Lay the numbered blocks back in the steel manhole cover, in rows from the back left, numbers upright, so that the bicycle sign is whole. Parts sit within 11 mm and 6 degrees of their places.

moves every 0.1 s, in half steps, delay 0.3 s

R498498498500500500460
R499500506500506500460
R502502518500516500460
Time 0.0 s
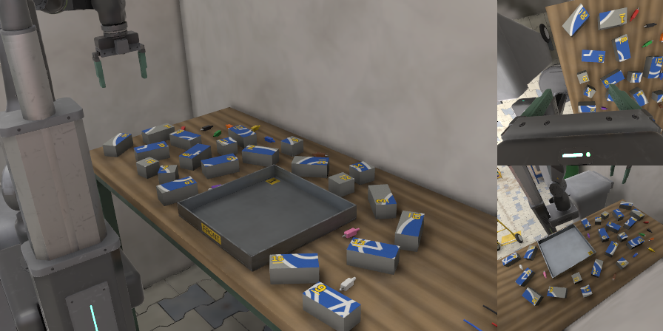C526 R405618620500600500585500553110e382533534

R505514537500530500500
R505528553500544500460
R506550565500552500473
R507568571500558498500
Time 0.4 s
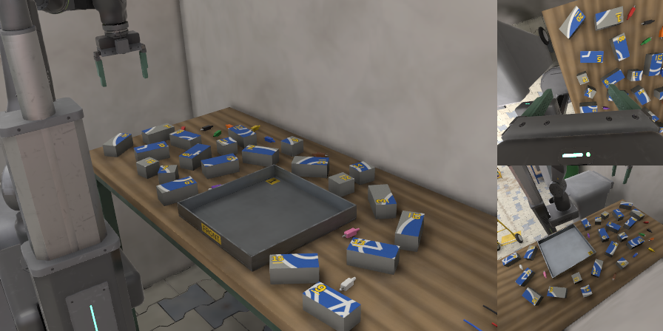C526 R406621626500600500592500538076e382535539

R509584575502560498500
R507594575502562500500
R509600575502562500500
R509600575502562500500
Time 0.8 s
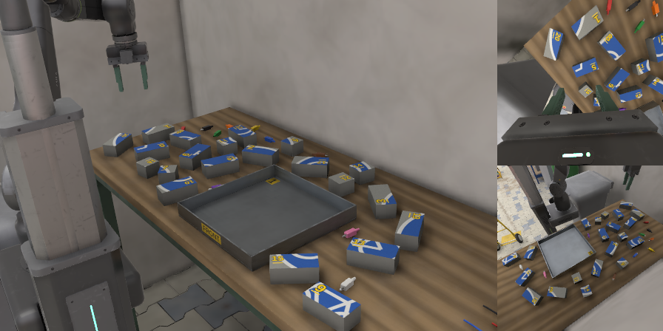C526 R407634640500600500600500501060e384541557

R507594573502560500500
R507584573500560500500
R508562569500558498500
R508540563502552498500
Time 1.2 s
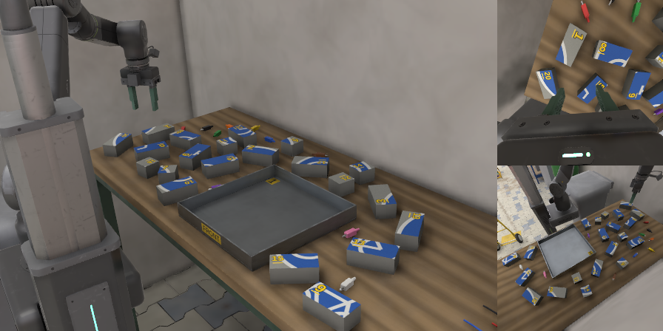C526 R409656657500600500589500455060e386555578

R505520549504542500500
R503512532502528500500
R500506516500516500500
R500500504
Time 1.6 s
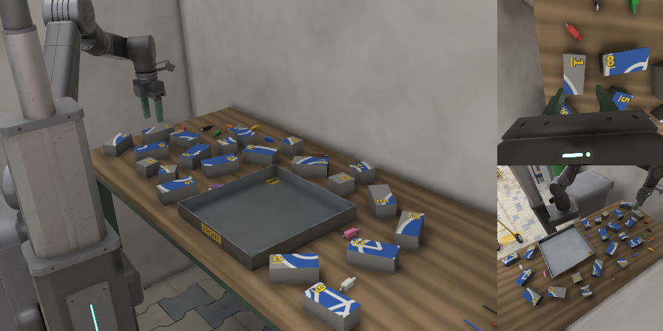C526 R411667671500600500566500424060e387567591

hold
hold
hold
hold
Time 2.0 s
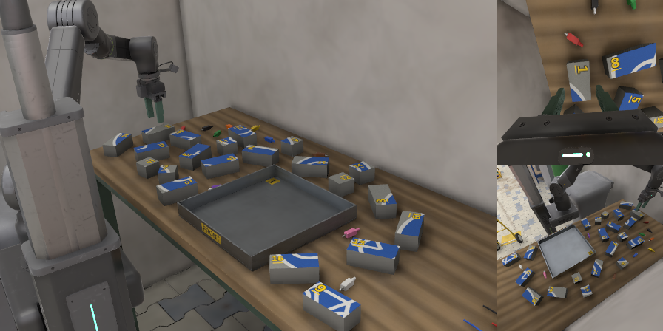C526 R411667673500600499560500420060e387569593

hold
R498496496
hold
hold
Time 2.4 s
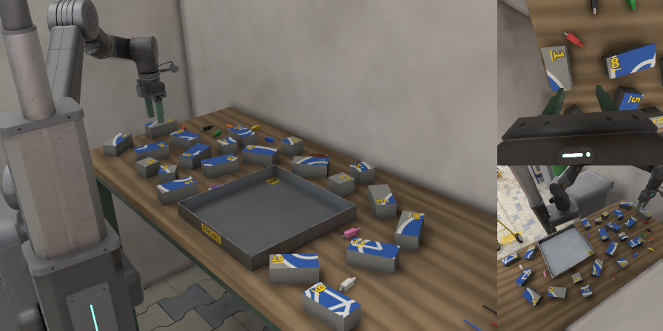C526 R411667673500600499560500420060e387569593

R500498500
R499500514
R499504532
R499512554
R500518566
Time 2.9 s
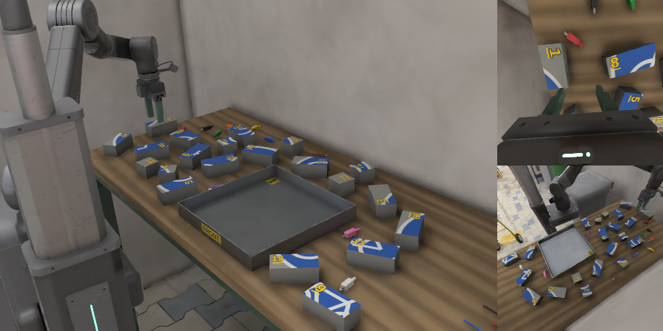C526 R411667674500600500560500420060e387570594

R501514556
R501506536
R499510516
R498522504
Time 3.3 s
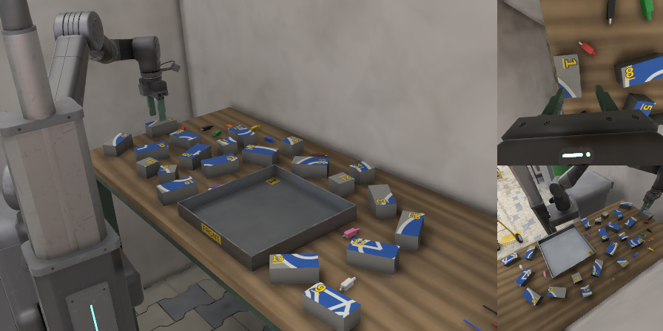C526 R411671686500600499560499420060e387583603

R500528498502500500500
R500528496502500500460
R500518498502500500460
R498508498500500500460
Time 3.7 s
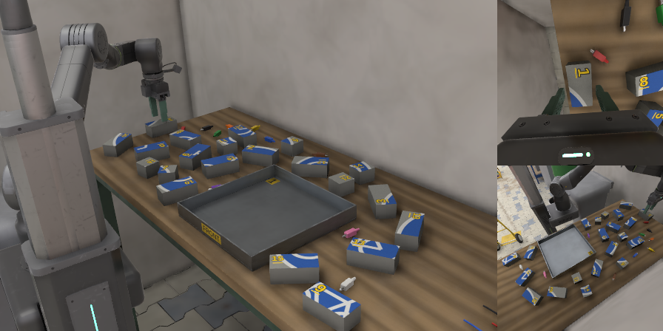C526 R411675690500600500560500420060e387587605

hold
R500498498500500500460
R500498498500500500490
R500498498500500498490
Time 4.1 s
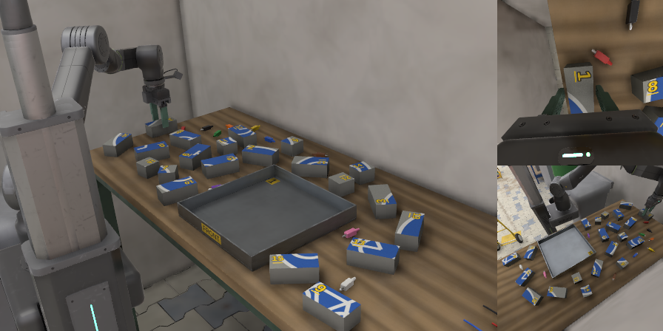C526 R411678690500600500560500420048e387588606

R500498498500500500490
hold
hold
hold
hold
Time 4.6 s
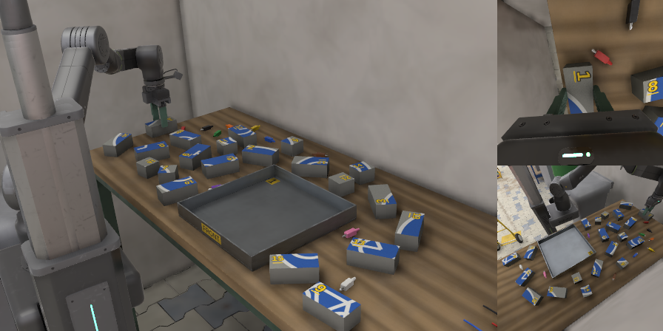C526 R411678690500600500560500420048e388588606

R500480498
R500460498
R498438496
R501430494
R512442483502494498500
R525458466502486498500
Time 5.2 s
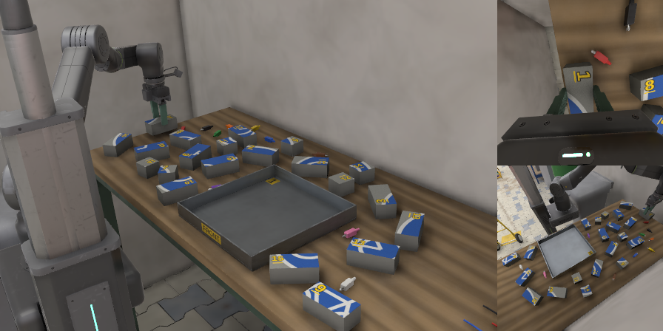C526 R411673690500600499560500420048e387585604

R543470444500478500500
R559476427498472500500
R568484414498468500500
R571490408500466500500
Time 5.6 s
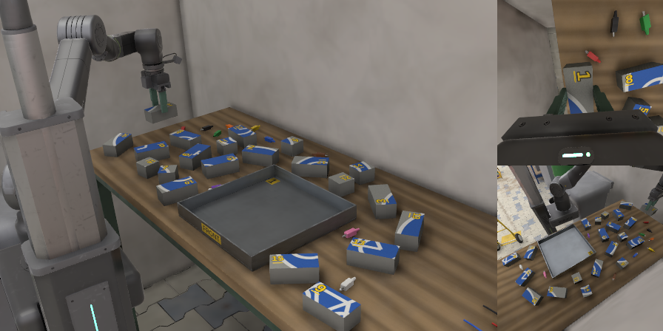C526 R415663685500600501566500425048e390576598

R573492406500464500500
R575494407500464500500
R575496407500464500500
R575496407498464500500
